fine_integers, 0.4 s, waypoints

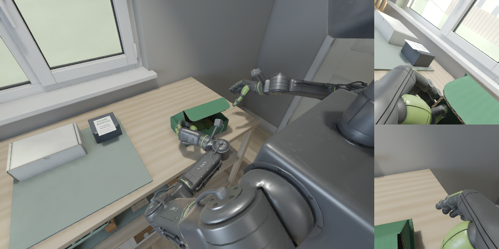R 464 -287 954, 43 42 -80, 78 -62 10, 94, tips 15 -8 124, 21 101 126, 4 101 125, -13 101 122, -27 98 105. L 498 -15 892, 88 -38 -27, -43 -89 -13, 0, tips 20 -43 123, 21 -59 127, 4 -55 127, -13 -56 121, -20 -50 109. Base. Camera 30 326 1425, 58 -45 -68, -59 -80 2
46395,-28709,95446,-25150,-12649,-8920,9367,1512,-780,12405,2117,10089,12567,385,10086,12514,-1255,10150,12204,-2740,9828,10548,49783,-1465,89244,22879,-6403,17939,0,1964,-4310,12307,2115,-5890,12651,398,-5531,12726,-1261,-5557,12092,-2042,-5022,10855,0,0,0

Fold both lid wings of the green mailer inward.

47443,-26031,98414,-24775,-15794,-5844,9363,1522,-774,12408,2110,10104,12563,392,10095,12484,-1249,10198,12197,-2795,10076,10425,49725,-1495,88556,22950,-6519,17774,0,2192,-5511,11807,2060,-4921,12314,453,-4806,12389,-1253,-5603,12107,-3673,-5228,11018,1,-7,2
